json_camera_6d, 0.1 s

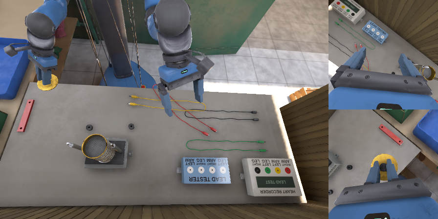R -498 -124 653, -41 69 60, -78 -61 16, 22. L 58 -16 459, 19 80 57, -88 39 -26, 94. Camera 780, 10 -37 -92
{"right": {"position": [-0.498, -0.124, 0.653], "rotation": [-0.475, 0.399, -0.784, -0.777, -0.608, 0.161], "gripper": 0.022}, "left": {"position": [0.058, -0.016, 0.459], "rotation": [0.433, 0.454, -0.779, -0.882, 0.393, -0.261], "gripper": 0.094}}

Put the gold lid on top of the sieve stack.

{"right": {"position": [-0.471, -0.109, 0.638], "rotation": [-0.428, 0.433, -0.793, -0.818, -0.558, 0.137], "gripper": 0.000}, "left": {"position": [0.058, -0.016, 0.458], "rotation": [0.433, 0.454, -0.779, -0.882, 0.393, -0.261], "gripper": 0.094}}
